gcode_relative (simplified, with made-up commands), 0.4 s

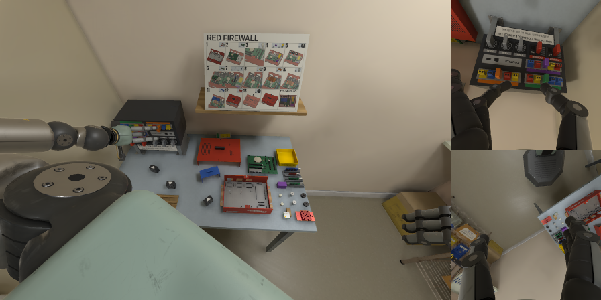R 384 -271 1329, 0 0 -100, 0 100 0, 126, tips 0 -75 145, 23 74 147, 0 74 147, -23 74 147. L 324 670 1148, 61 44 -66, -59 80 -1, 49, tips 0 35 145, 23 -102 129, 0 -33 147, -23 -103 129. Base. Camera 116 44 1656, 54 36 -76, 56 -83 0

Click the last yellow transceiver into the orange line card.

T1 G91 G1 X0.3 Y0.1 Z-0.1
T2 G91 G1 X3.8 Y2.6 Z12.4 A0.8 B-0.9 C-3.7 S49.3
